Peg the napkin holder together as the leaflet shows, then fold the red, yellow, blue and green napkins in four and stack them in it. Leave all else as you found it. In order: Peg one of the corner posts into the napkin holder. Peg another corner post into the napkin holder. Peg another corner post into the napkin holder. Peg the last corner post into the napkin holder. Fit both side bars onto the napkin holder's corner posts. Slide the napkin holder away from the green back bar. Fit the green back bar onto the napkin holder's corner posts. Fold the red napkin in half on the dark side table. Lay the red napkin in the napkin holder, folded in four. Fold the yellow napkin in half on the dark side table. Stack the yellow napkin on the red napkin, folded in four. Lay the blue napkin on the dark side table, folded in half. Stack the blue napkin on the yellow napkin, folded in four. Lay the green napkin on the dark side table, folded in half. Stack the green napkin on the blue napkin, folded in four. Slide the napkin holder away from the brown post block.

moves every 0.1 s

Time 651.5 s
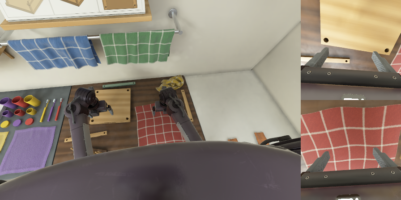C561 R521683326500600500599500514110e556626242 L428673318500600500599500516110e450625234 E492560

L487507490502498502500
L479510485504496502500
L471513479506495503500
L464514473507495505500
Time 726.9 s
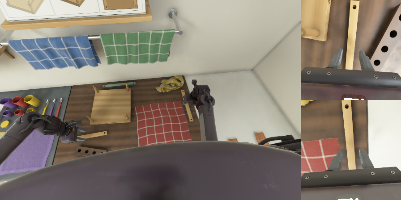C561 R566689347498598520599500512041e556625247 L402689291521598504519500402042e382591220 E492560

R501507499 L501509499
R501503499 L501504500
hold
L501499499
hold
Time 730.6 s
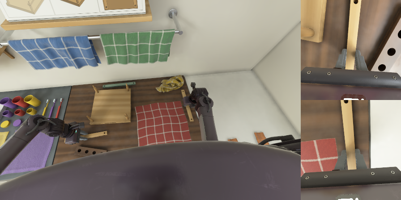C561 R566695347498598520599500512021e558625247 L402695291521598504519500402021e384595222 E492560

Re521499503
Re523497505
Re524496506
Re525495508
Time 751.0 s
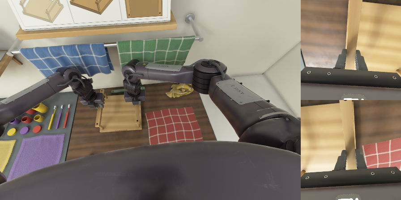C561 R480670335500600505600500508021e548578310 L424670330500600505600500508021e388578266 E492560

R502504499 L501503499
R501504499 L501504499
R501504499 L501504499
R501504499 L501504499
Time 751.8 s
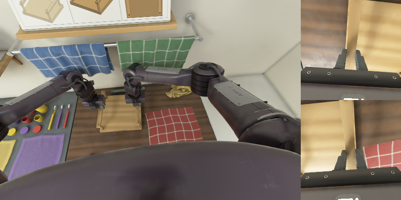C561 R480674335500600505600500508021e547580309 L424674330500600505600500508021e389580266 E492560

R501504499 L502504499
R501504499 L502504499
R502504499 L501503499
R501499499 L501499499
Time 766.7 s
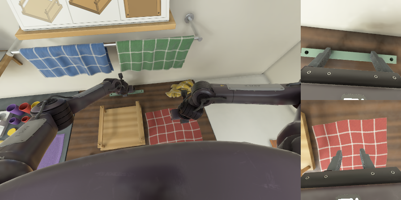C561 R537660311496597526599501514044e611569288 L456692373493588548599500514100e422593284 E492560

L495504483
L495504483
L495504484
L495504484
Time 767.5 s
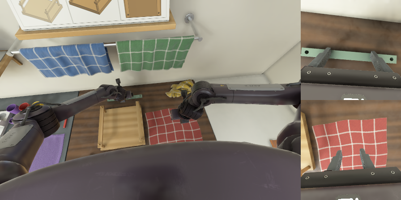C561 R537660311496597526599501513044e611569288 L454692362493588547599500514100e411594278 E492560

L495504485
L495504485e494499497
L495504485
L496504485
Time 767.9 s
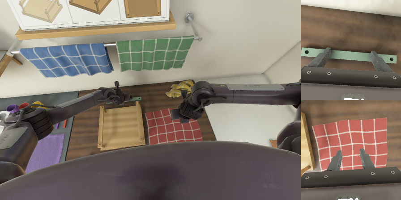C561 R537660311496597526599501513044e611569288 L452692357494588547599500514100e407594276 E492560

L496504484
L496504484
L495504485
L496504487
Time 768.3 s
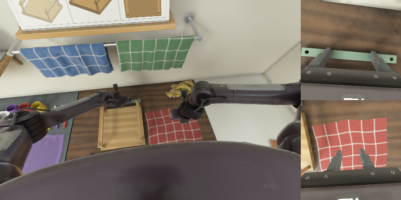C561 R537660311496597526599501513044e611569288 L451692352494588547599500514100e404593273 E492560

L497504491
L498504494
hold
hold
L499500496497501500497
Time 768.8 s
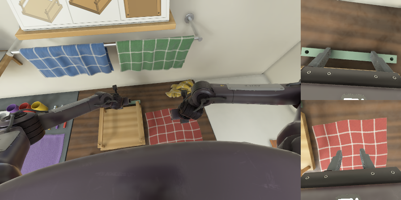C561 R537660311496597526599501513044e611569288 L451692351493588547599500514100e403593272 E492560

L499496495495503500500
L499489497494504499495
L500483500493506499500
L501486499492509500495
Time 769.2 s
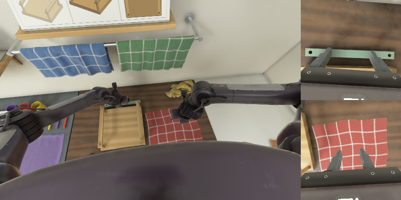C561 R537660311496597526599501514044e612569288 L451688350497592540600500507095e402591273 E492560

L501492499493512501500e504490511
L501496499495514501495
L500497499495514502500
L500497499495514502495
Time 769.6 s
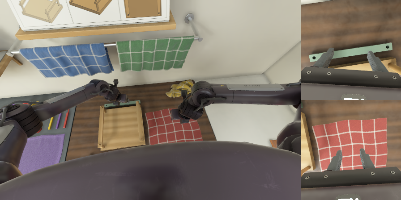C561 R537660311496597526599501513044e612569288 L451686349502595531599502487085e403588276 E492560

L501496500495514501500
L500497498495514501495
L500497499496514501500
L500498499495514501495
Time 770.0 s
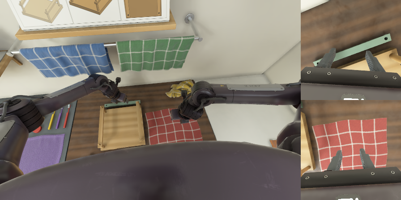C561 R537660311496597526599501513044e612569288 L451684350506597524594502466075e404585279 E492560

L500498499495514502500
L500497498496514502495
L500498498496514501500
L499499498496514501495
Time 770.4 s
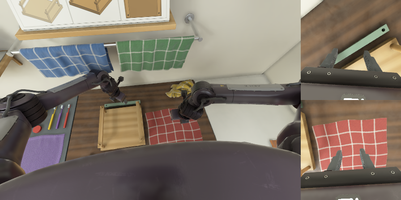C561 R537661311496597526599501513044e612569287 L452684349508598516586502449065e408583283 E492560

L500499498496515502500
L500499499498515502495
L500500499499515502500e509493508
L500500498499515501495
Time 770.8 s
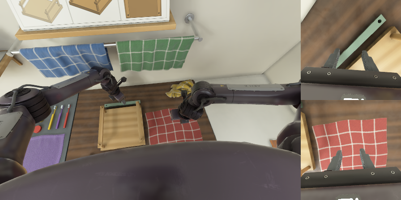C561 R537661311496597526599501513044e612569287 L452684349508599509570501428055e411581286 E492560

L499499499499515501500
L499500498499515502495
L500501498499515502500
L500501498499514501500
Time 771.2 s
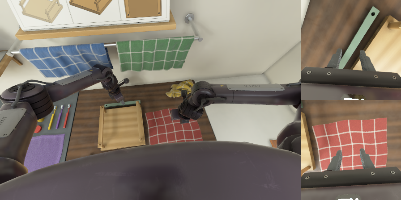C561 R537661311496597526599501513044e612569287 L452684349508599506554501416045e414579288 E492560

L499501498500514501495
L499501498500515501500
L499501499499515502497
L499501499499515502500
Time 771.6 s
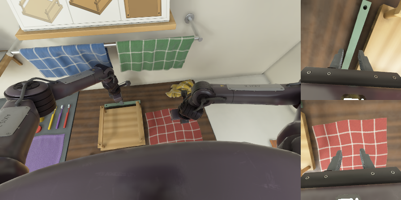C561 R537661311496597526599501513044e612569287 L451685349507600503531501405037e417578290 E492560

L500502498499515501500
L499505498500511501500
L499508498500507501500
L499510498
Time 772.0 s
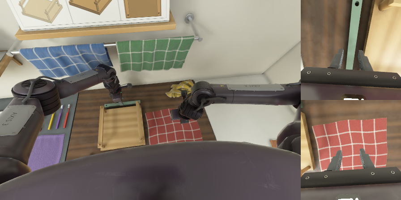C561 R537661311496597526599501513044e611569287 L451687349506600501515500401037e420578291 E492560

L500512498
L500513498
L499512499
L500509498
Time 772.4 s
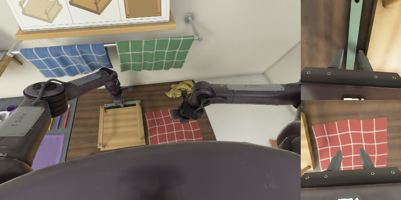C561 R537661311496597526599501513044e611569287 L451694349505600501513500401037e424582291 E492560

L500506498
hold
hold
hold
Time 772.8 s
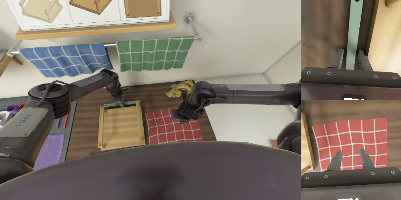C561 R537661311496597526599501513044e611569287 L451695349505600501513500401037e425583291 E492560

L499500499
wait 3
L499499498500500500495
hold
hold
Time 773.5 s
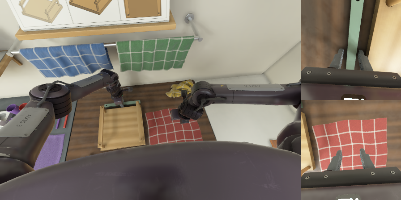C561 R537661311496597526599501513044e611569287 L451696349505600501513500401037e426583291 E492560

hold
L500499498500500500495
hold
L499499498500500500495
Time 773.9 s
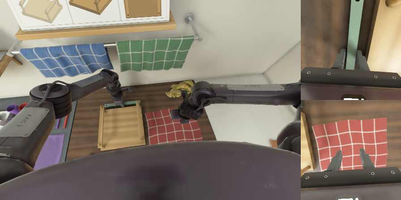C561 R537661311496597526599501513044e611569287 L451696349505600500513500401027e426583291 E492560

hold
L499499498500500500495
hold
hold
hold
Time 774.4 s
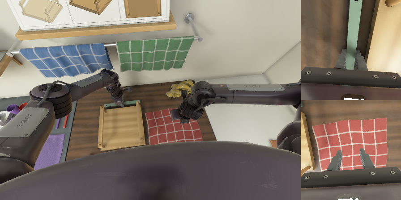C561 R537661311496597526599501513044e611569287 L451696349505600500513500401021e426583291 E492560

L500499498501500500505
hold
L499499499500500500500
hold
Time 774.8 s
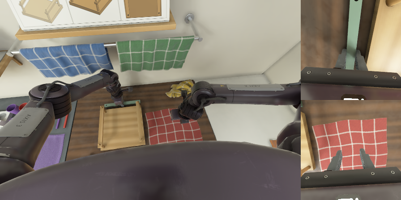C561 R537661311496597526599501513044e612569287 L451696349505600501513500401021e426583291 E492560

L500499498
hold
hold
hold
Le504507498
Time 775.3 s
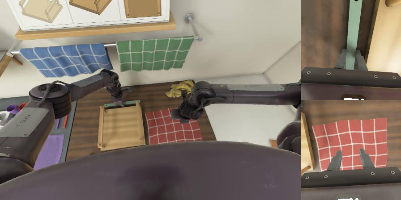C561 R537661311496597526599501513044e611569287 L451696349505600501513500401021e426583291 E492560

Le503512495
Le503513494
Le504513494
Le505512494
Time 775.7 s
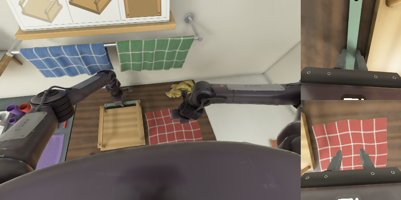C561 R537660311496597526599501514044e612569287 L451696349505600501513500401021e425588288 E492560

Le505512494
Le505511494
Le504511494
Le504511494
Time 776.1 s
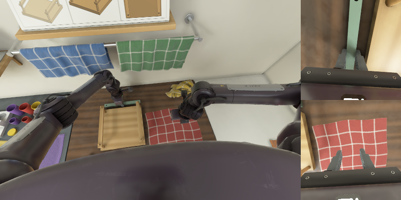C561 R537661311496597526599501513044e611569287 L451696349505600501513500401021e426593284 E492560

Le505511493
Le505511493
Le505511493
Le506511492
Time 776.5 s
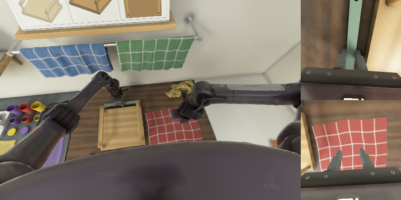C561 R537660311496597526599501514044e612569287 L451695349505600501513500401021e426599281 E492560

Le507511491
Le507511491
Le507512491
Le508512490
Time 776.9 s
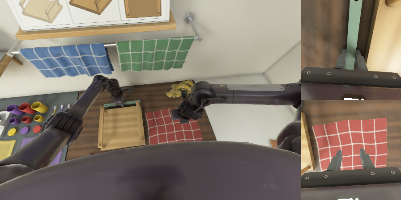C561 R537661311496597526599501513044e611569287 L451696349505600501513500401021e428604276 E492560

Le509511490
Le508508493
hold
hold
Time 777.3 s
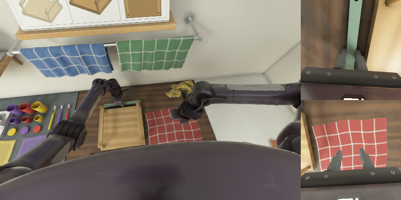C561 R537660311496597526599501513044e611569288 L451696349505600501513500401021e431608272 E492560

hold
hold
Le504502499
Le508507493
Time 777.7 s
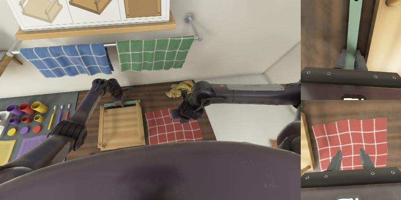C561 R537660311496597526599501513044e611569287 L451696349505600501513500401021e431609271 E492560

Le512509490
Le513509490
Le513509490
Le513508491
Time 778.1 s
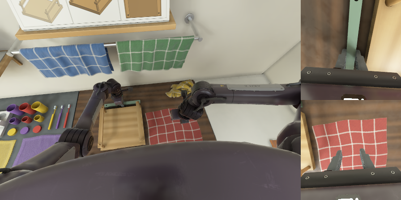C561 R537661311496597526599501513044e611569288 L451696349505600501513500401021e436614266 E492560

Le513506493
Le513504494
Le512503495
L500496498502500500500
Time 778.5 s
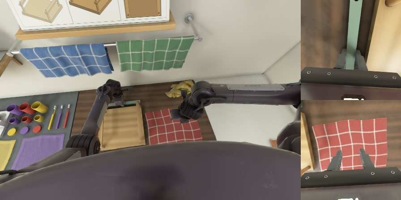C561 R537660311496597526599501513044e611569288 L451696349505600501513500401021e442616262 E492560

L500492498504500501500
L499488497505500501500
L499484496506500501500
L500482496507500501500
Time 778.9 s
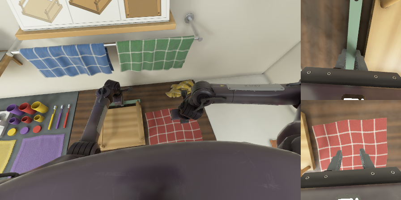C561 R537660311496597526599501514044e611569288 L451692348504600507514506401021e442620255 E492560

L500482497507500501500
L499482497506500500500
L499481497505500500500
L500479496
